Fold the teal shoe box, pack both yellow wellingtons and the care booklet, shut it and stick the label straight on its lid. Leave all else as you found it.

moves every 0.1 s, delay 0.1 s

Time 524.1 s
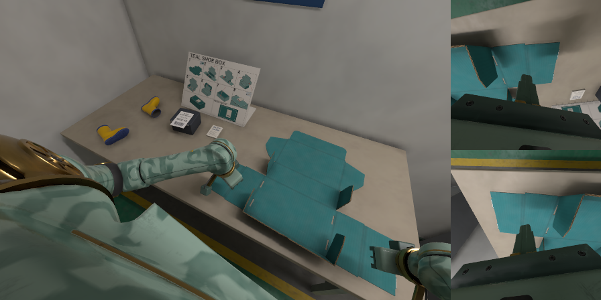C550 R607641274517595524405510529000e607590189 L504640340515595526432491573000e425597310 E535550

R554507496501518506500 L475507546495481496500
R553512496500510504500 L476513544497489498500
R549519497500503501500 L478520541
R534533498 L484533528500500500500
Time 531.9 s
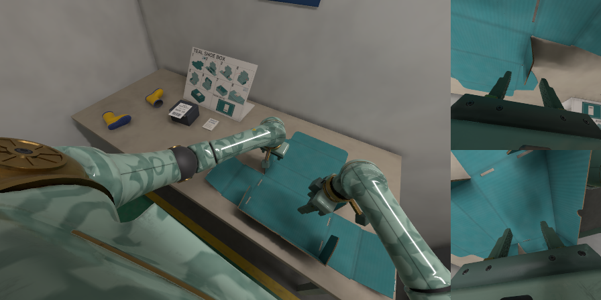C550 R564641314480597516436500423059e590595234 L550646371524591534418500557059e473592319 E535550

R487549509501498500505 L506521508
R491541505 L503511504
R496529502
R499518500
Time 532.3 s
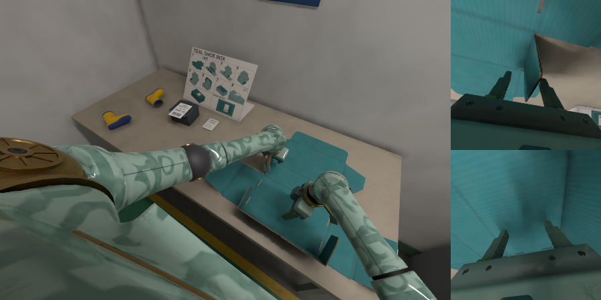C550 R558660318478597514443499418075e580597238 L553656374524591534418500557059e480590318 E535550

R501511499 L499499499501500500460
R501507500 L499500499501500500460
R500506500 L499500500500500500460
R500506499 L500500501500500500480
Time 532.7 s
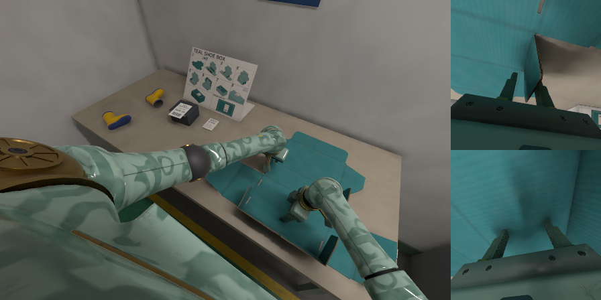C550 R558666318479597515443500418075e578598239 L553656374524590535418500557020e480590318 E535550

hold
hold
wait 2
L500500501500500500506
L500499500
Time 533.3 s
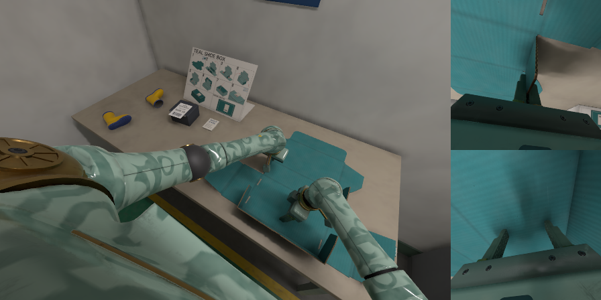C550 R558666318479597515443500418075e578598240 L553656374524590535418500557002e480590318 E535550

L498495497498500501500
L495490492496500503500
R500506499500500500500 L492484485493500504500
L489482480492501505500
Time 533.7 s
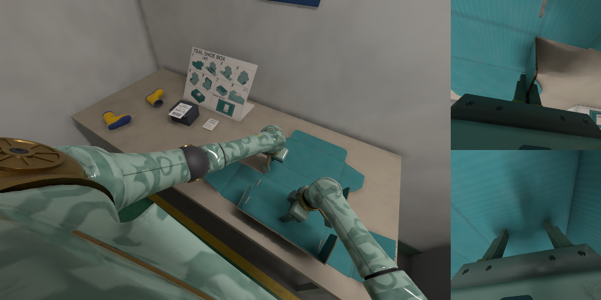C550 R558666318479597515443500418075e578598239 L552655373523591534417500556003e478591318 E535550

L487484476491501506500e488504502
L486487474490501506500
R501506500 L485491472490502505500
L485495471490502505500
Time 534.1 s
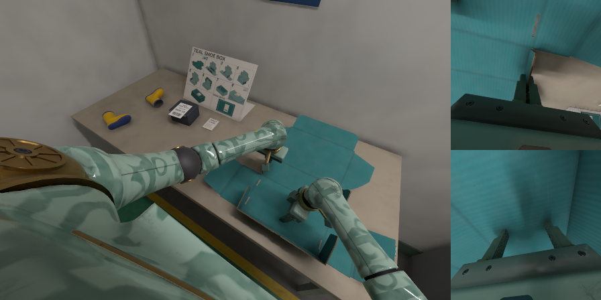C550 R558666318479597515443500418075e578598239 L546649365515596525417499556003e473593318 E535550

L484501470490502506500
L485505473491501506506
L487508477492501504500
L490509483493502504500
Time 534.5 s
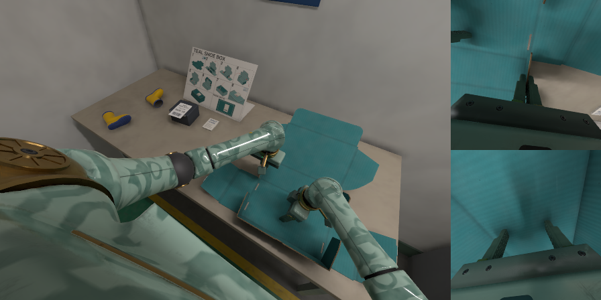C550 R558666318479597515443500418075e578598239 L540647355509598515417499556004e469596316 E535550

L494509489
hold
hold
hold
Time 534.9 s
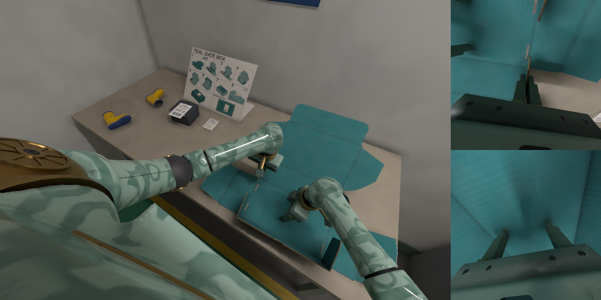C550 R558666318479597515443500418075e578598240 L538648351507599510417500556004e468597315 E535550

R500507499 L499507497498501501507
R500509499 L499507496
L497507493499500501500
L495508490501499500500
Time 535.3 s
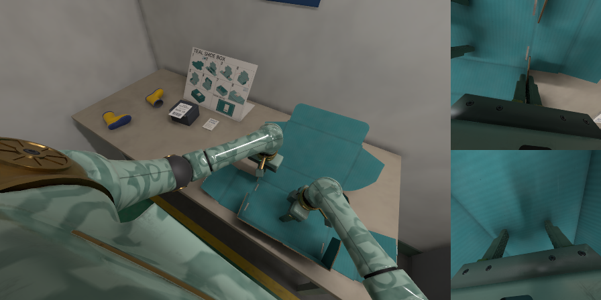C550 R558666319479597515443500418075e578598240 L537649351507599510417500556004e468597315 E535550

L492510486502499499500
L490511483502499498500
L490513483502499498500
L490514484502498499500
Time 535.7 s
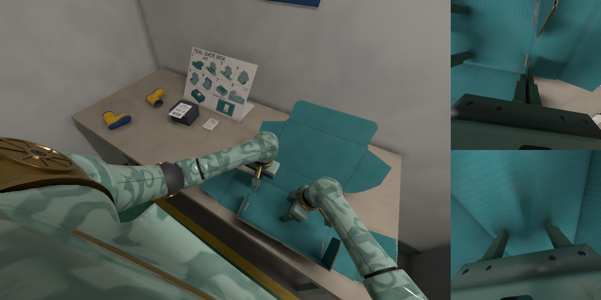C550 R558666318479597515443500418075e578598240 L534651346510598515416500554004e462601312 E535550

L491515484502498499500
L491515486502498499500
L493514489501499500500
L495511492501499500507
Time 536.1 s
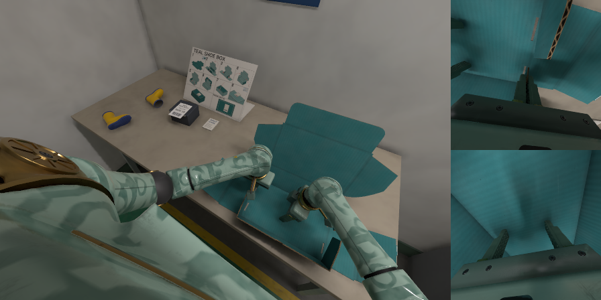C550 R558666318479597515443500418075e578598240 L531656341513597521414500551003e455604308 E535550

L496508495
hold
hold
L499503499
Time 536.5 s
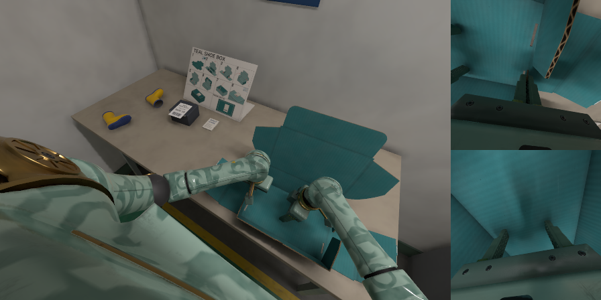C550 R558666318479597515443500418075e578598240 L530657339513597522414500551003e453605306 E535550

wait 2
L499506500
L500508501498500501500
L500510502498500501508
L500511503
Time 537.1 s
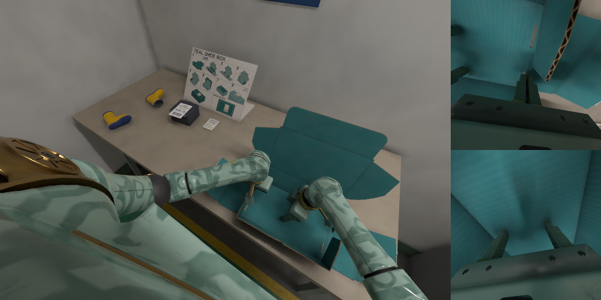C549 R558666319479597515443500418075e578598240 L530658339513597522414500551003e454605306 E535550

L501512504498499501500
R500507499500502500500 L501511504
R501496498501509500500 L501508504
R503482496503519501497
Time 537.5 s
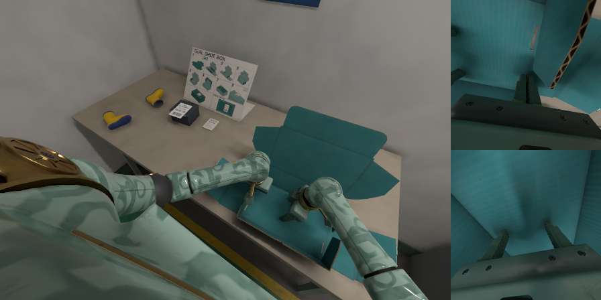C550 R558666319479597515443500418075e578598240 L531661340512597520414500551003e455605306 E535550

R511466489506529501500
R520460478507537501500e515514454
R527460471508540501497e511514450
R530463469508540502500e506511453
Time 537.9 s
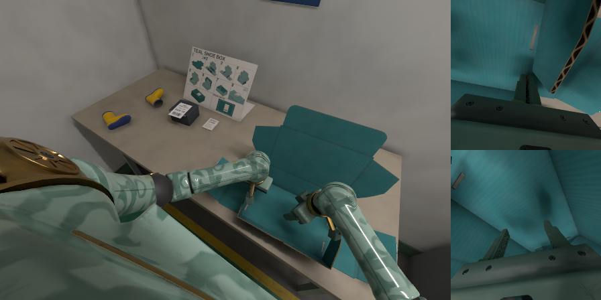C550 R562654313486595529416504447072e583603226 L530662340512597520414500550003e455605306 E535550

R531465468507540502497
R531466466507541501500
R529469463507541501497
R526475461507539501500
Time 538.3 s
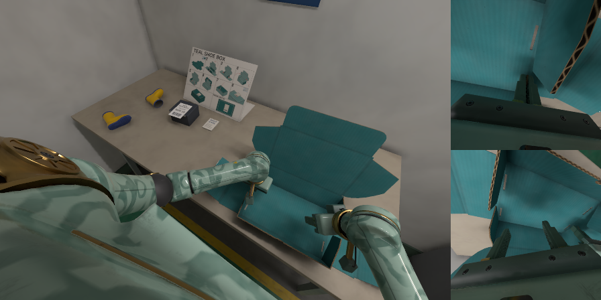C550 R575639299505590542400504503066e584607207 L530662340512597520414500550003e455605306 E535550

R519496464506532501497
R512518474504522500500
R509528491502512500497
R508529506
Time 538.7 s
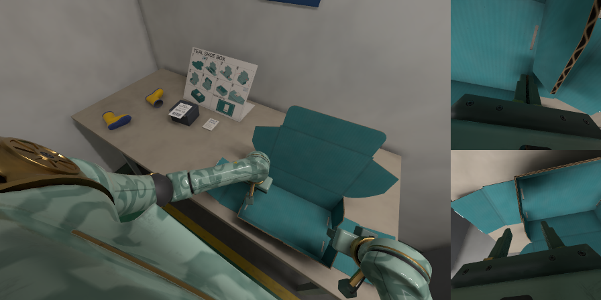C550 R583636285524587544412500548060e578610192 L530662340512597520414500550003e455605306 E535550

R509529513500500499497
R508527513
R506521510500500500497
R504516508
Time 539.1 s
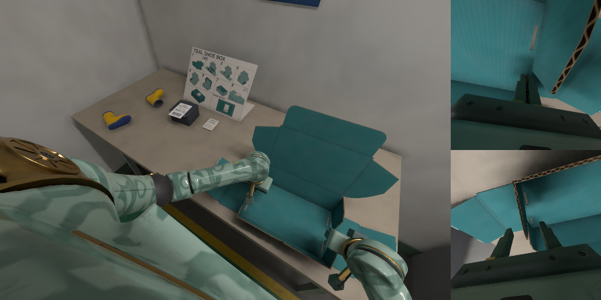C550 R587649289526586543414500551054e579610194 L530662340512597520414500550003e455605306 E535550

R503514505500500500497
R503515505499500501500
R505515509496500503497
R506513513493500504500
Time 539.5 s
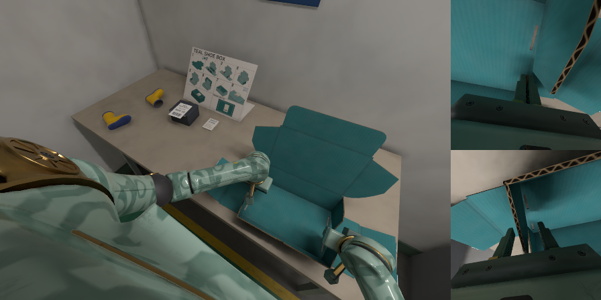C550 R588656292525587542414500551048e579610196 L530662340512597520414500550003e455605306 E535550

R505513513491500505497
R503514509491500505500
R501516506491500506497 L500504499
R500516503491500505500 L500507499
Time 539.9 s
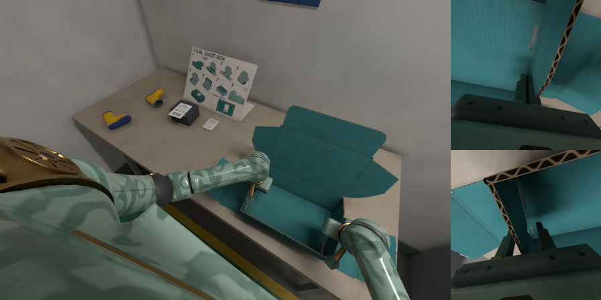C550 R591661298519593532414500551042e580609207 L530662340512597520414500550003e455605306 E535550

R499512500495500503497 L499509499
L499508499
R499504498500500499497
hold
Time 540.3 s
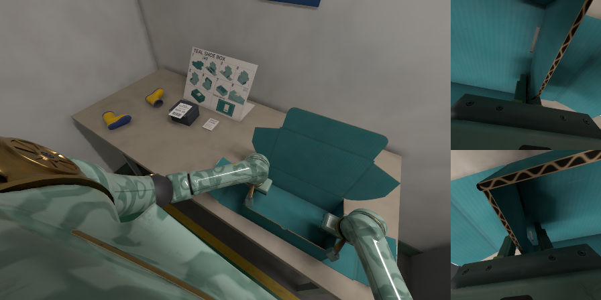C550 R591664299514596524414500551036e579608213 L530664339512597520414500551003e455605305 E535550

R499502499501500499497
hold
R499502499501500500497
hold
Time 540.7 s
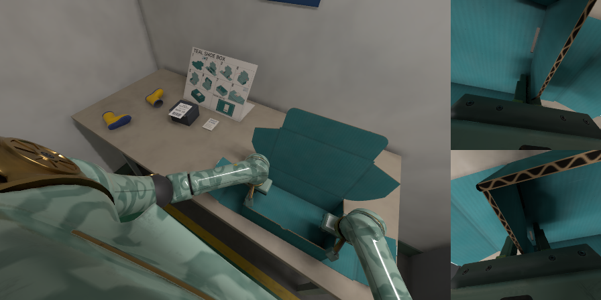C550 R591664299514596524414500551030e579608213 L530664339512597520414500551003e455605305 E535550

R500502499501500499497
hold
R500502498500500499497
hold
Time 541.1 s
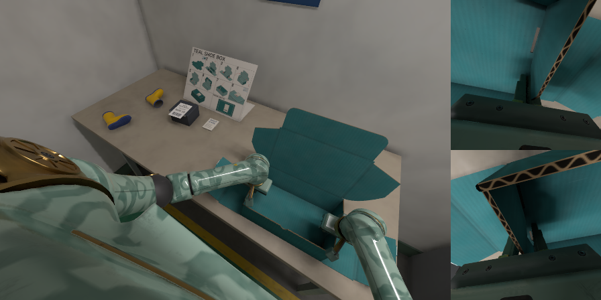C550 R591664299514596524414500551024e579608213 L530664339512597520414500551003e455605305 E535550

R499502499501500499497
hold
R500503499501500499496
R500503500502500499500
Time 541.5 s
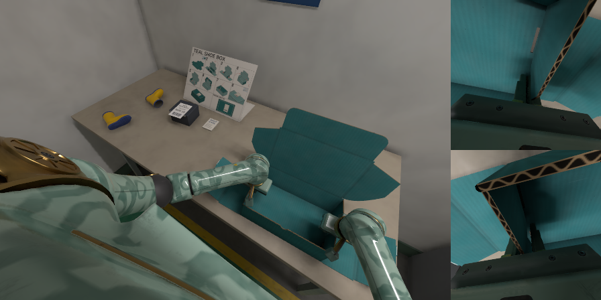C550 R591664299514596524414500551018e579608213 L530664339512597520414500551003e455605305 E535550

R500502501503500498496
hold
R500503499501500499497
hold
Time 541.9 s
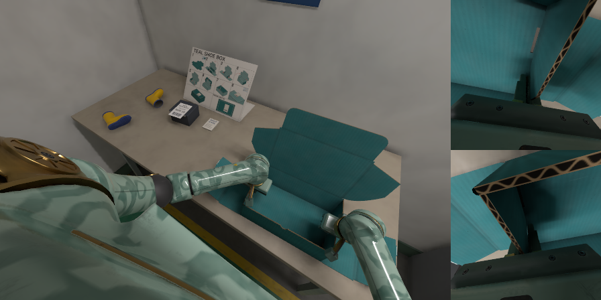C550 R591664300515595526414500551010e579608213 L530664340512597520414500551003e455605306 E535550

R500503499501500499497
R500503499
hold
L500502500499500501515
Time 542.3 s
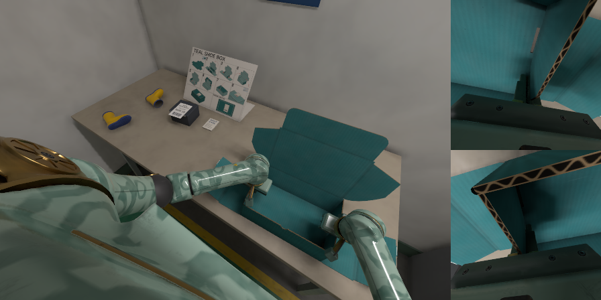C550 R591664300515595526414500551002e579608213 L530664339512597520414500551003e455605305 E535550

L500500500
R501503498501501499506 L501493503
L503483507498500501500
L506476511
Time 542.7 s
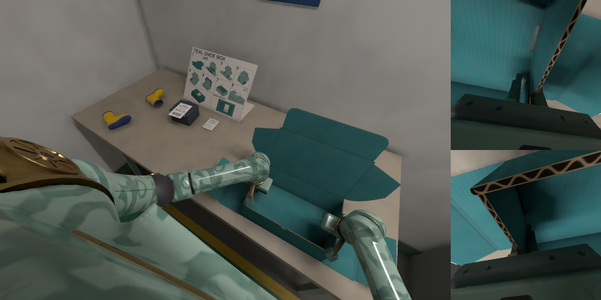C550 R591664299515595526414500551003e579608213 L531662340511598519414500551018e455605306 E535550

L507474512497500502500
L505478510
L503489505
L501497501499501500500
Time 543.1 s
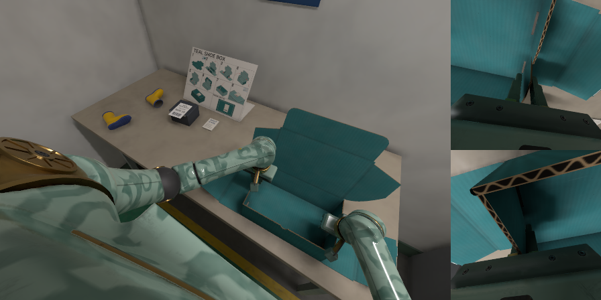C550 R591664299515595526414500551003e579608212 L533652345509598516414500551018e460602309 E535550

hold
L500500500500500500500
hold
L501500499500500500482
hold
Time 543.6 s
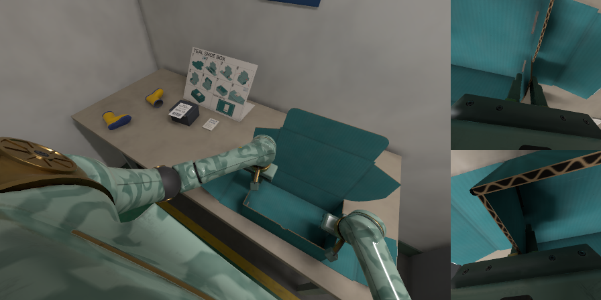C550 R591664299515595526414500551003e579608212 L533652345509598515414500551018e460602310 E535550

hold
hold
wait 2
R500500500500500500500
hold
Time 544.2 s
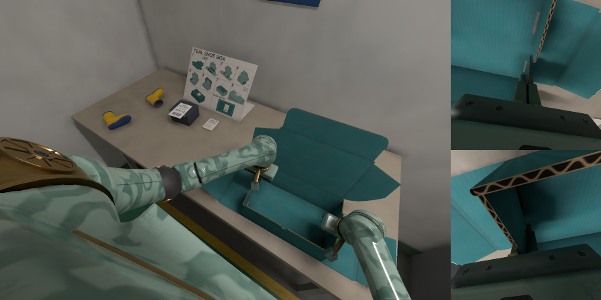C550 R591664299515595526414500551003e579608213 L533652344509598515415500552002e460602310 E535550

hold
hold
R500500500
L499500501
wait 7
R500500500500500500513 L499500500500499500506
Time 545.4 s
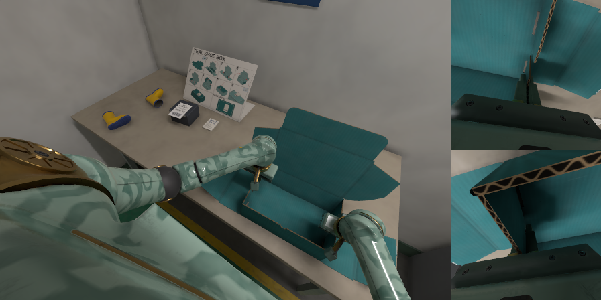C550 R591664300515595526414500551003e579608213 L533652344509599515414500552002e460602310 E535550

hold
hold
hold
hold
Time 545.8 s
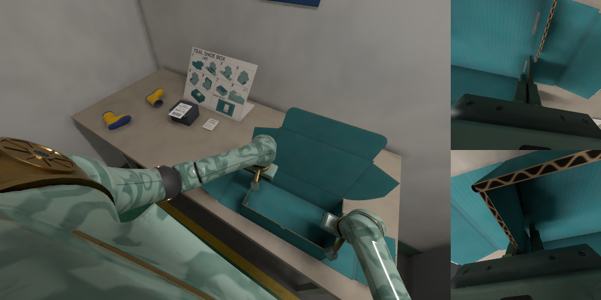C550 R591664300515595526414500551016e579608213 L533652344509599514414500551003e460602310 E535550

hold
L499502499504500498500
L497508496512500493500
L495512493517500490500
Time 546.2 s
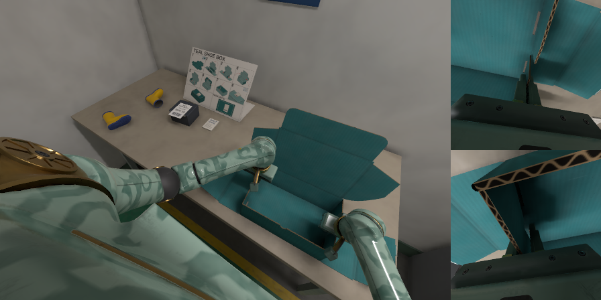C550 R591664300515595526414499551016e579608213 L533653344511598519414500551003e459602309 E535550

L496509494511500493500
R500500499500500500496
R500501500 L500503499
R500501500501500499496
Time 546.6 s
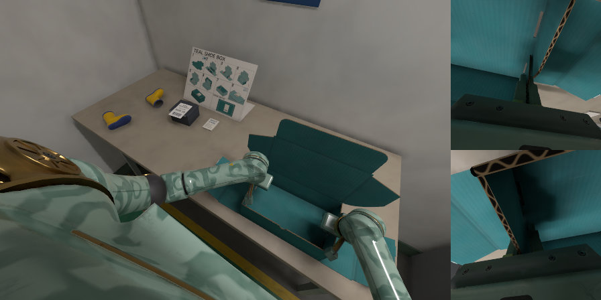C550 R591664300515596526414499551012e579608213 L532655343519593532414500551003e451605306 E535550

R500500500501500499497
hold
R500501500500500500497
hold
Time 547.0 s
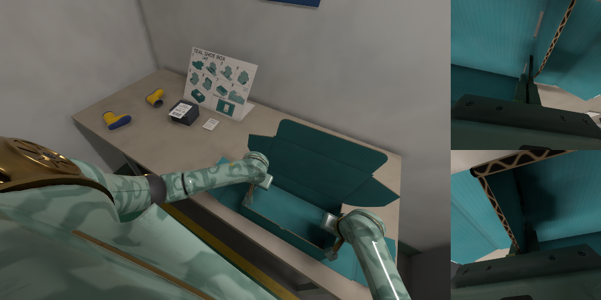C550 R591664300515595526414500551003e579608213 L532655343519593532414500551003e451605305 E535550

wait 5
L500500500500500500500
hold
hold
hold
L500500500500500500522
hold
hold
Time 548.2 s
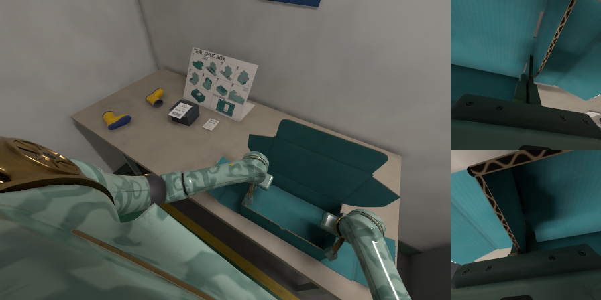C550 R590664300515595526414500551003e579608213 L532655343519593532414500551004e451605305 E535550

hold
L500498499
L497488495497500500500
L495475491494501500495
